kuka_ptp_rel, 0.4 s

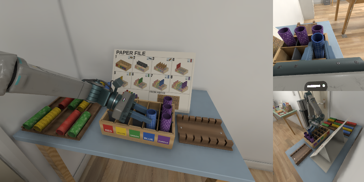R joints -23 3 -33 126 -80 66 -56, 422 -261 107, 6 -93 -35, -100 -6 0, 29. Torso joints 230. Camera 95 -320 427, 80 26 -54, 30 -95 -1

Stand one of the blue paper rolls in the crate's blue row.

PTP_REL {A1 0.18, A2 0.75, A3 -0.03, A4 0.49, A5 -0.27, A6 -0.59, A7 1.13}
GRIP(22.6)
